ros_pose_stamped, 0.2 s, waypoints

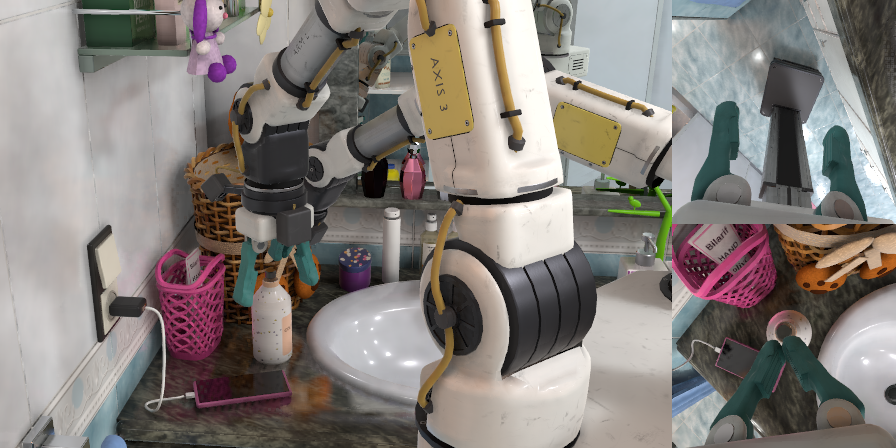R 703 -61 196, 54 9 -84, 17 -99 0, 0. L 397 156 311, 0 0 -100, 0 -100 0, 72. Camera -305 639 703, 73 -59 -35, -63 -78 0
right_pose: {position: {x: 0.7030, y: -0.0613, z: 0.1958}, orientation: {x: -0.955, y: -0.082, z: -0.283, w: 0.022}}
right_gripper: {position: 0.0000}
left_pose: {position: {x: 0.3973, y: 0.1565, z: 0.3108}, orientation: {x: -1.000, y: 0.000, z: 0.001, w: 0.000}}
left_gripper: {position: 0.0720}

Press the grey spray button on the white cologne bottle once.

right_pose: {position: {x: 0.7224, y: -0.0575, z: 0.1830}, orientation: {x: -0.955, y: -0.082, z: -0.285, w: 0.023}}
right_gripper: {position: 0.0005}
left_pose: {position: {x: 0.3974, y: 0.1564, z: 0.3107}, orientation: {x: -1.000, y: 0.000, z: 0.001, w: 0.000}}
